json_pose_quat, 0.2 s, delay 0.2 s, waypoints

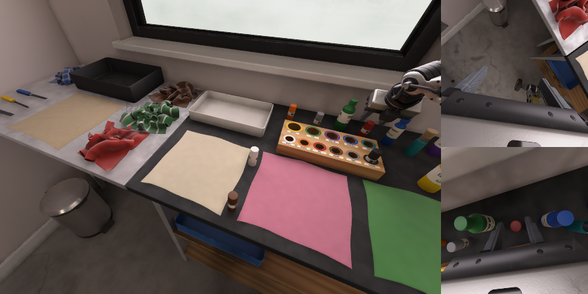R 535 -580 77, 41 -28 -87, -56 -83 -1, 44. L 294 441 208, 25 5 -97, 17 -99 0, 110. Base. Head -8 45. Camera 121 -11 437, 70 -10 -71, -14 -99 0
{"right": {"position": [0.535, -0.580, 0.077], "rotation": [0.073, 0.923, -0.285, 0.246], "gripper": 0.044}, "left": {"position": [0.294, 0.441, 0.208], "rotation": [0.012, -0.988, -0.085, -0.130], "gripper": 0.110}, "base": [0.000, 0.000, 0.000], "head": [-0.138, 0.786]}

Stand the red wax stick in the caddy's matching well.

{"right": {"position": [0.535, -0.580, 0.057], "rotation": [0.076, 0.920, -0.293, 0.247]}, "left": {"rotation": [0.013, -0.988, -0.088, -0.129]}}
